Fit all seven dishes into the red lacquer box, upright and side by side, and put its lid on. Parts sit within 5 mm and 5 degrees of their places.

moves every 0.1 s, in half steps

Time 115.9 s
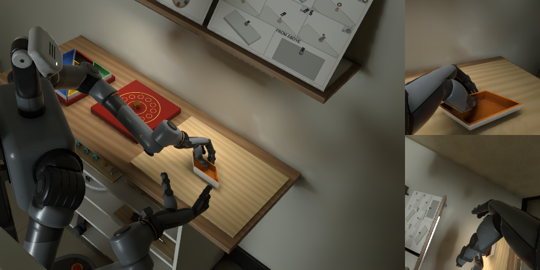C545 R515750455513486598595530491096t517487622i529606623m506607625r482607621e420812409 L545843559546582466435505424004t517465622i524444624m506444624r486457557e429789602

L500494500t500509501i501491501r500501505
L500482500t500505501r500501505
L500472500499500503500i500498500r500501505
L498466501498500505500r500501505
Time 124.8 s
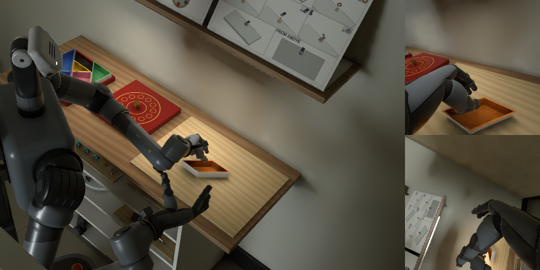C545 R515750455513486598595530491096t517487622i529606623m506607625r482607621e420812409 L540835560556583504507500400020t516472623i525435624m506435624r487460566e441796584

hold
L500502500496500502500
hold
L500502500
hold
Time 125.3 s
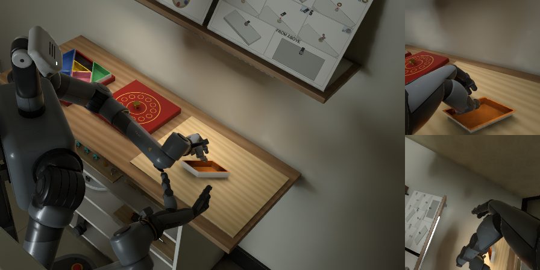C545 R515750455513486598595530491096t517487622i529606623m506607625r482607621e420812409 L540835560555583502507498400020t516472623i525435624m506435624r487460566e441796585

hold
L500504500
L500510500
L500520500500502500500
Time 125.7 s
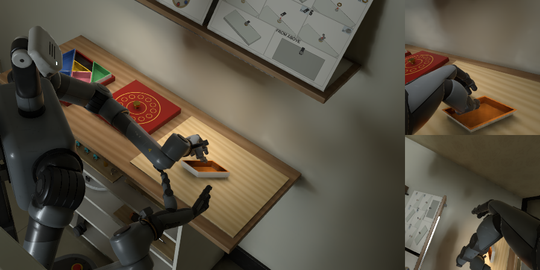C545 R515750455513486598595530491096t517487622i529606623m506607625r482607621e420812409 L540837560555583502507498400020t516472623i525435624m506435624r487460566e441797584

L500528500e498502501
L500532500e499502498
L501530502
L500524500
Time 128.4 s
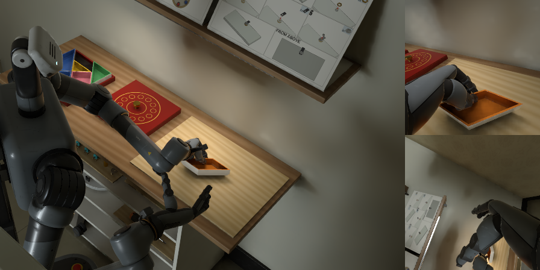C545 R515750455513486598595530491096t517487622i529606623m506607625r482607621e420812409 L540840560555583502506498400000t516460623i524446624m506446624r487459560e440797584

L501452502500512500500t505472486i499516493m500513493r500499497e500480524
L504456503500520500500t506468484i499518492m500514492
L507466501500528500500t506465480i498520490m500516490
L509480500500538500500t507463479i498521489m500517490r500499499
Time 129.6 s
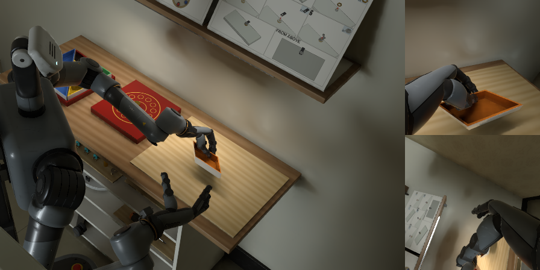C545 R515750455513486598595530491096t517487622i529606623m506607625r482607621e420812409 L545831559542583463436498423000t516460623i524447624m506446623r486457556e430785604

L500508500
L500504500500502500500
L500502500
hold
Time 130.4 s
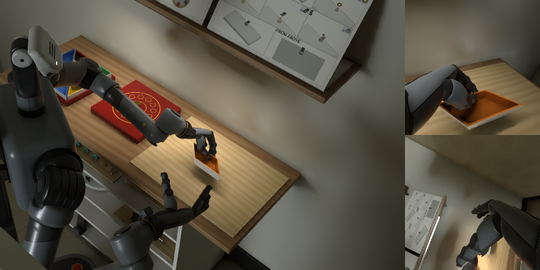C545 R515750455513486598595530491096t517487622i529606623m506607625r482607621e420812409 L545834559541583462434498425000t516460623i524447624m506446623r486457556e430786603

L499530498502498495500
L500536500502498495500
L502534499500498496500
L500530500
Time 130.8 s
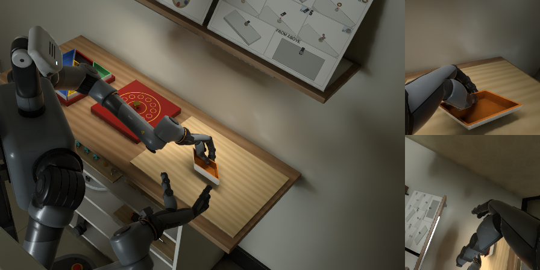C545 R515750455513487598595530491096t517487622i529606623m506607625r482607621e420812409 L545841559544582464435501424000t516460623i524447624m506446623r486457556e429791601

L499522498e500506496
L498514501501500497500
L498508501
hold
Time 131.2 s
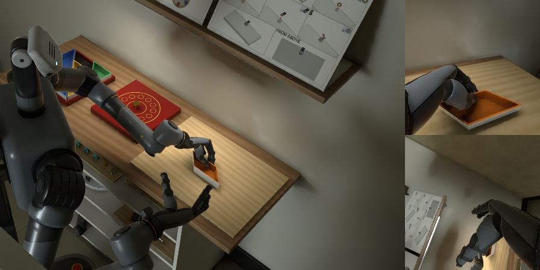C545 R515750455513486598595530491096t517487622i529606623m506607625r482607621e420812409 L545844559546581464435503424000t516460623i524447624m506447623r486457556e429792600

hold
L499502503t506471485i499516492m500512493
L498498501t502490497i500506498m500504498
Lt500501500i500499500m500499500
L500496500t500501500i500499500m500499500
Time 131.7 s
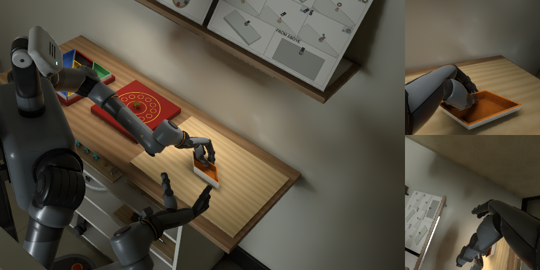C545 R515750455513486598595530491096t517487622i529606623m506607625r482607621e420812409 L545843559545582464435502424000t516462623i524446625m506446624r486457556e428792600

Lt500501500i500498500m500499500
Lt500501500i500498500m500498500
Lt500505500i501494500m500494500r500501502
L500498500t501510500i501492500m500491500r500501505
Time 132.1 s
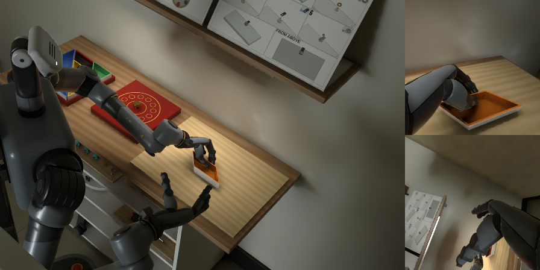C545 R515750455513486598595530491096t517487622i529606623m506607625r482607621e420812409 L545843559546581464435502424005t516464623i524442625m506442624r486457556e428792600

L498486501t501507500i501493500r500501505
L498472501499500503500m500496501r500501505
L500466500r500501505
L500468500500502504500r500501505
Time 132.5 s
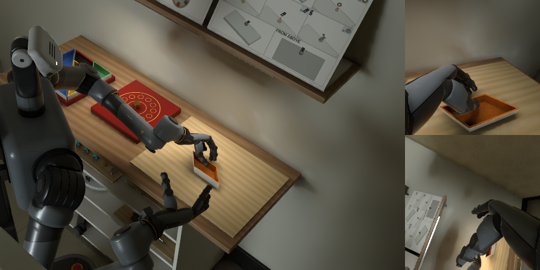C545 R515750455513486598595530491096t517487622i529606623m506607625r482607621e420812409 L545838559545582464435501424019t517471623i525435625m506435625r487459563e429790602

L500474500498502505500e508476512
L501484502498502505500
hold
L498500501
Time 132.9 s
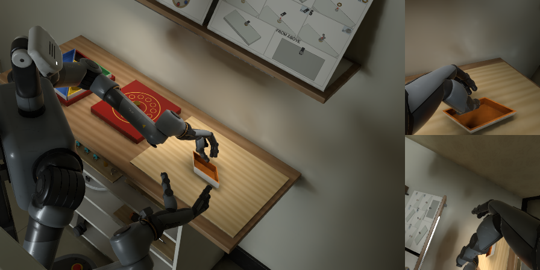C545 R515750455513486598595530491096t517487622i529606623m506607625r482607621e420812409 L545835559541583462434498425020t517471623i525435625m506435625r487459566e430786603

L498502501
hold
hold
hold
L500504500
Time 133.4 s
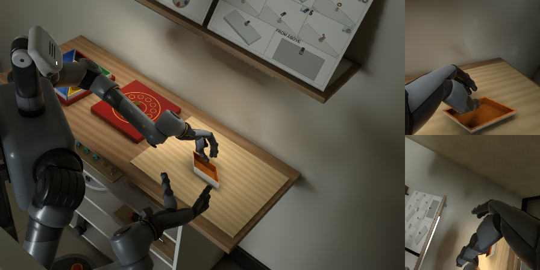C545 R515750455513486598595530491096t517487622i529606623m506607625r482607621e420812409 L545835559541583462434499424020t517471623i525435625m506435625r487459566e430786603

L502510499501500502500
L502520499
L502526499500502500500
L501530497
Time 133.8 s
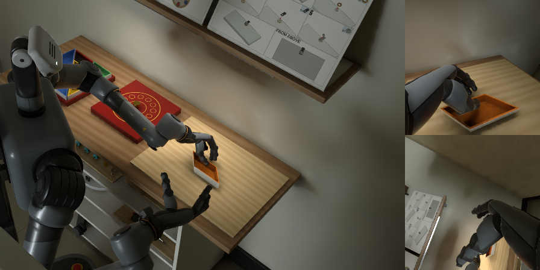C545 R515750455513486598595530491096t517487622i529606623m506607625r482607621e420812409 L545840559541583462434498425020t517471623i525435625m506435625r487459566e430788602

L500530500
L500522500
L502514499
hold
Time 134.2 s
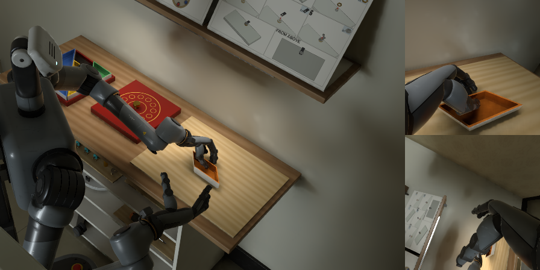C545 R515750455513487598595530491096t517487622i529606623m506607625r482607621e420812409 L545843559541583462434499425020t517471623i525435625m506435625r487459566e430790600

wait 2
Lt500498500i500503500m500503500
L497506499500500500500t500496500i500505500m500505500
Lt500496500i499505500m500505500
Lt500496500i499506500m500506500
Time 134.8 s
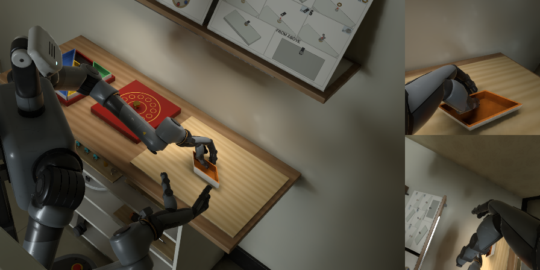C545 R515750455513486598595530491096t517487622i529606623m506607625r482607621e420812409 L545843559541583463434499425012t517468623i525440625m506439625r487459566e430790600

Lt500496500i499506500m500506500
Li499506500m500506500
Lt500496500i499506499m500506499
Lt500496500
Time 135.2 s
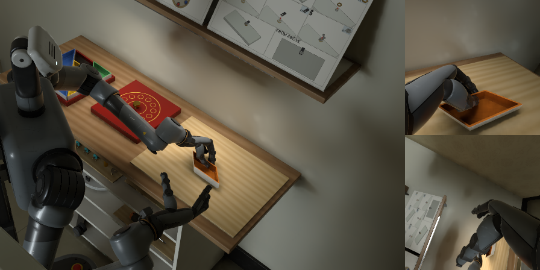C545 R515750455513486598595530491096t517487622i529606623m506607625r482607621e420812409 L545843559540584463434499425002t517464623i524446625m506446625r487459566e430790600

L500504500t500498500i500501499m500500499
L500500500t501486495i499508497m500507496r500501500
L500492500t504472487i499516493m500515492r500500497
L500476500t506462478i498522489m500520488
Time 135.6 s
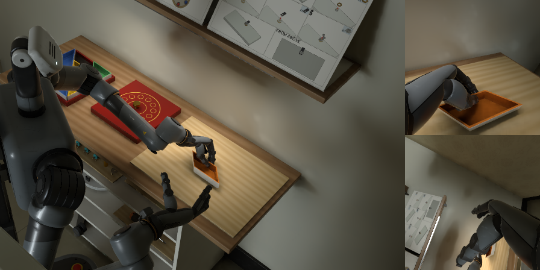C545 R515750455513487598595530491096t517487622i529606623m506607625r482607621e420812409 L545842559540584463434498425000t517462623i524448624m506448624r487460564e430790601

L500460500t505469484i499518492m500516491r500500497e502480514
L497452499500494500500t504474488i499515493m500513493r500500497e504478513
L496452500500488500500t505473486i499516492m500514492e505484506
L494458501500480500500t505469484i499518491m500516491r500500497
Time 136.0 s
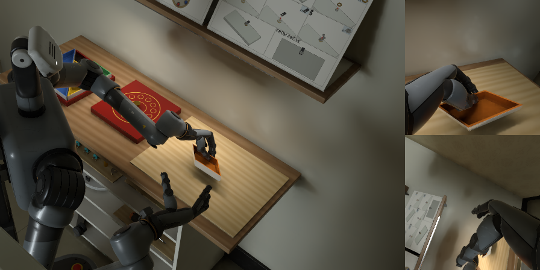C545 R515750455513486598595530491096t517487622i529606623m506607625r482607621e420812409 L545833559543583465439499421000t516462623i524448624m506448624r487460560e431786603

L492466502500470500500t506465480i498520490m500517489r500499497
L488480499498460501500t506464479m500518489
L488492497498452501500r500499498
L488498497500450500500r500499499e528522462
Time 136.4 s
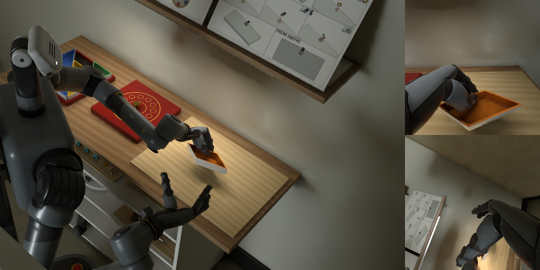C545 R515750455513486598595530491096t517487622i529606623m506607625r482607621e420812409 L542829560551583479466498406000t516461622i524448624m506448624r487458557e434789598

L486502498500448500500e533520458
L487506500500452500500e530520457
L488508499500458500500e526518457
L493510499500468500500
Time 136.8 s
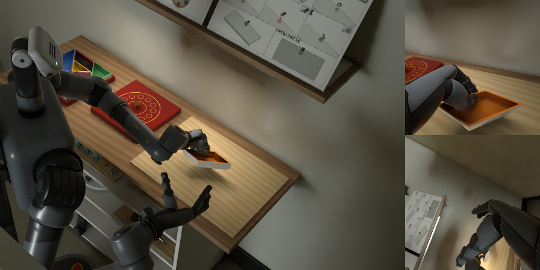C545 R515750455513486598595530491096t517487622i529606623m506607625r482607621e420812409 L540830560555583497498497400000t516461622i524448624m506448624r487458557e439794590

L495512498501478502500
L496512500501488502500t507465480i498521489r500499499
L498508501500494500500
hold
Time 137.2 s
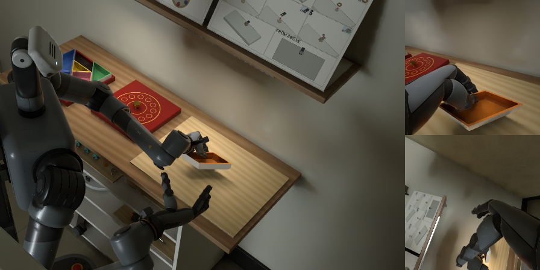C545 R515750455513487598595530491096t517487622i529606623m506607625r482607621e420812409 L540833561555583502507498400000t517461622i524448624m506448624r486457556e441795586

hold
hold
L500506500
L500512500502500499500
L500522500505500497500
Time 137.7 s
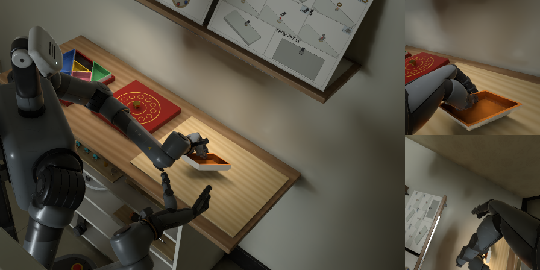C545 R515750455513486598595530491096t517487622i529606623m506607625r482607621e420812409 L540834561555583503507499400000t517461622i524448624m506448624r486457556e441796585

L502530499507500497500
L502534499507500497500
L500534500505500497500
L500528500504500498500e501502497
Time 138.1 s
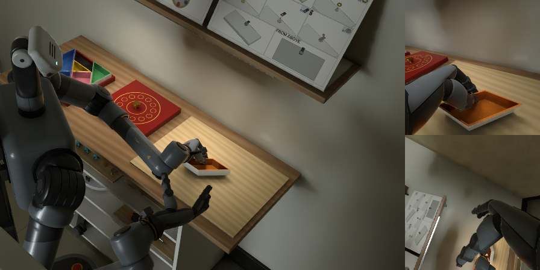C545 R515750455513487598595530491096t517487622i529606623m506607625r482607621e420812409 L540842561557582507507504400000t517461622i524448624m506448624r486457556e441798583

L500520500
L501512502
L498508501
L498506501
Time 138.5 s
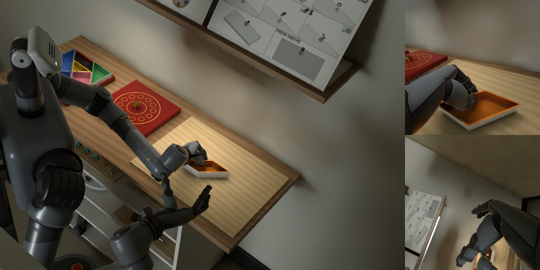C545 R514750455513486598595530491096t517487622i529606623m506607625r482607621e420812409 L540844561558581507507504400000t517461622i524448624m506448624r486457556e441798583

L500506500500500500500
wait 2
L498502501t503481492i499511495m500509495
L498498501t499500500i500501500m500501500
L500496500t500501500i500499500m500499500
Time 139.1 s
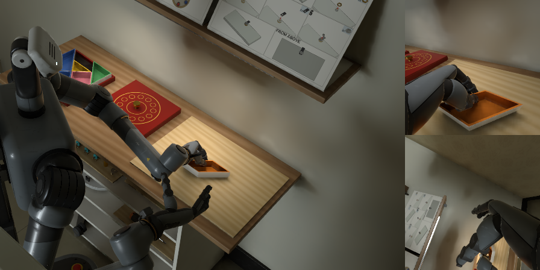C545 R515750455513486598595530491096t517487622i529606623m506607625r482607621e420812409 L540844561557582507507504400000t517462623i524447625m506448624r486457556e441798583

Lt500501500i500498500m500498500
Lt500501499i500498499m500498499
Lt500501500i500497500m500498500
Lt500508500i501490500m500491500r500502504
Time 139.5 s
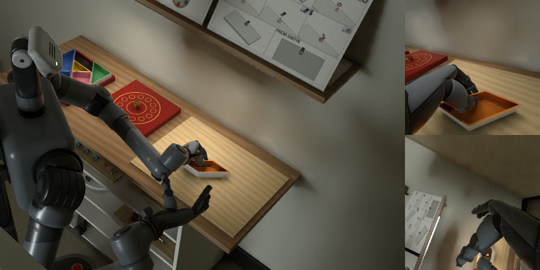C545 R515750455513486598595530491096t517487622i529606623m506607625r482607621e420812409 L540843561557582507507504400003t516465623i524444624m506445624r486457556e441798583

L498496501m500490500r500503506
L498484501t500505500m500492500r500502507
L500472500498500501500r500501506
L500466500496500502500t500500501r500500504
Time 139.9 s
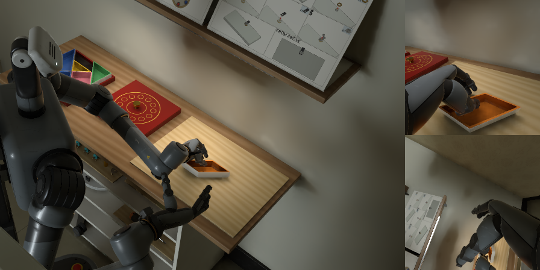C545 R515750455513486598595530491096t517487622i529606623m506607625r482607621e420812409 L540840561557582507507504400019t516471623i525435625m506435624r487460564e441797583

L498468501495500503500r500500503
L498476501493500503500
L500484500493500503500
L499496498495500503500
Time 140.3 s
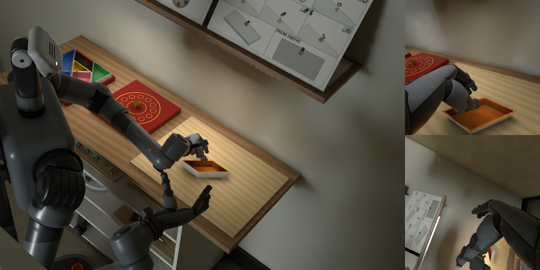C545 R515750455513486598595530491096t517487622i529606623m506607625r482607621e420812409 L540835561555583503507499400020t516471624i525435625m506435624r487460567e441796585

L499502498
hold
L500502500
hold
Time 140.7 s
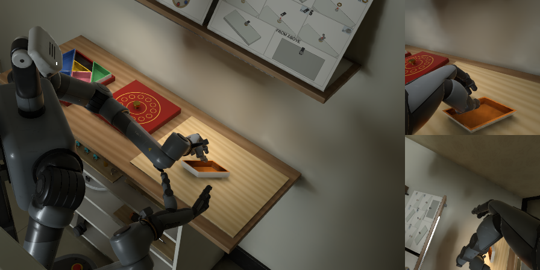C545 R515750455513486598595530491096t517487622i529606623m506607625r482607621e420812409 L540835560555583502507498400020t516471624i525435625m506435624r487460567e441797585

hold
L500504500
L500510500e501496502
L500520500
L501528502
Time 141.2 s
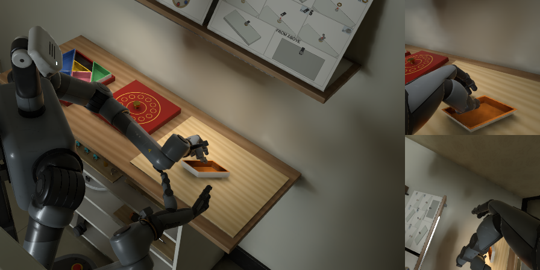C545 R515750455513486598595530491096t517487622i529606623m506607625r482607621e420812409 L540837560555583502507498400020t516471624i525435625m506435624r487460567e441796585

L500532500
L502528499500502500500
L502522499
L500514500
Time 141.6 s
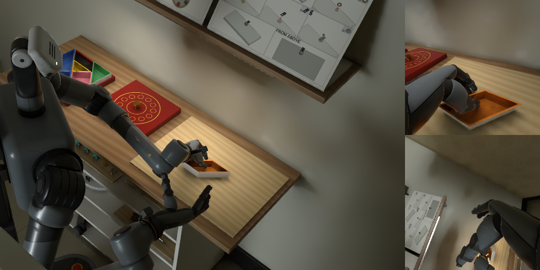C545 R515750455513486598595530491096t517487622i529606623m506607625r482607621e420812409 L540843560555583502506498400020t516471624i525435625m506435624r487460566e440798583

L500508500
hold
hold
Lt500496500i500502500m500502501
Lt500494500i500505500m500504501
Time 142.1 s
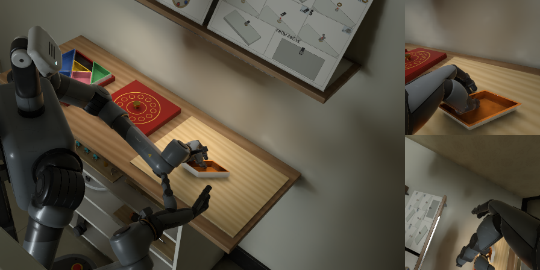C545 R514750455513486598595530491096t517487622i529606623m506607625r482607621e420812409 L540843561555584502506498400019t516471624i525436625m506435624r487460565e441798583

Lt500494500m500505500
Lt500494500i500505500m500506500
Lt500495500i500505500m500506500
Lt500495500i500505500m500505500
